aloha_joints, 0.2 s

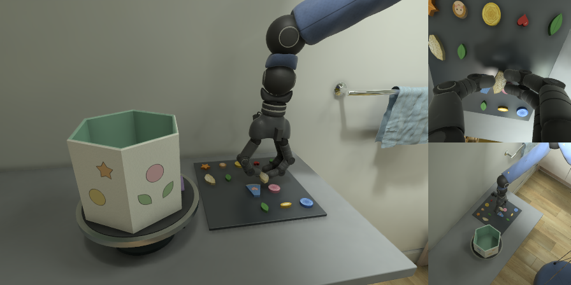R joints 92 42 -122 93 -56 2 -113, 772 -313 39, 0 7 -100, -29 -96 -6, 15, tips 0 -19 159, 15 16 159, -15 20 161. Torso joints 824. Camera 346 129 408, 76 -50 -42, -54 -84 2
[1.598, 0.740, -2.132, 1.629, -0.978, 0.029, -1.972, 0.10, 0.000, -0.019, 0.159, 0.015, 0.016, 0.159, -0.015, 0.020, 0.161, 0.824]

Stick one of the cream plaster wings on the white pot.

[1.541, 0.840, -2.040, 1.633, -0.886, 0.142, -1.856, 0.00, 0.000, -0.015, 0.156, 0.015, 0.015, 0.158, -0.015, 0.015, 0.158, 0.824]
